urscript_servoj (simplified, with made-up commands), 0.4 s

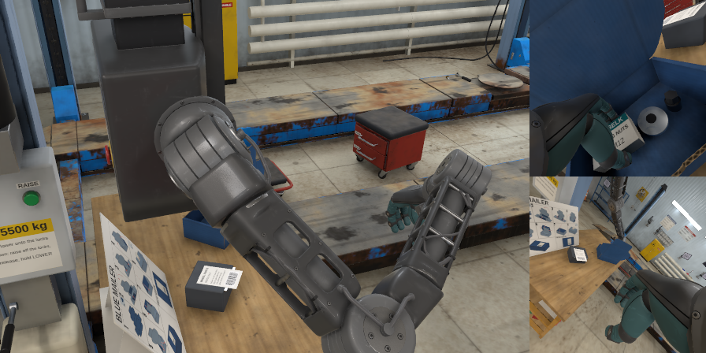R joints 34 46 -35 109 87 -82 -59, 463 -168 1238, 11 2 -99, -16 99 1, 43, tips 15 18 124, 21 75 125, 4 76 125, -13 76 122. L joints -5 41 4 39 99 -63 -118, 278 577 856, 0 0 -100, -63 77 1, 50, tips 16 -13 124, 21 -77 125, 4 -77 125, -12 -77 122. Torso joints 652. Base. Camera -95 -887 1879, 28 82 -51, 95 -32 1
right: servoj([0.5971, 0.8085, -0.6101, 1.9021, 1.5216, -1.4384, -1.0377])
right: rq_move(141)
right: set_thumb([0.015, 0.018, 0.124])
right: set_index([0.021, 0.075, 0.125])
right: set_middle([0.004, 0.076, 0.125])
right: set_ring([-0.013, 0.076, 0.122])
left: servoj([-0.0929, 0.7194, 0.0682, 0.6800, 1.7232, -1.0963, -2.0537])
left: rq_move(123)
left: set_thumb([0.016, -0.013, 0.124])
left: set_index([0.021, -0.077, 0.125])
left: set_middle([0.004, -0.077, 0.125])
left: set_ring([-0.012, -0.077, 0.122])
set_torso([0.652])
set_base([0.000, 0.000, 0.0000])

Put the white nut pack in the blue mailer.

right: servoj([0.5969, 0.8086, -0.6095, 1.9011, 1.5225, -1.4381, -1.0388])
right: rq_move(142)
right: set_index([0.021, 0.076, 0.125])
left: servoj([-0.0037, 0.6934, 0.0486, 0.5461, 1.7060, -1.0996, -2.1315])
left: rq_move(112)
left: set_thumb([0.015, -0.009, 0.125])
left: set_index([0.021, -0.081, 0.126])
left: set_middle([0.004, -0.081, 0.126])
left: set_ring([-0.012, -0.081, 0.122])
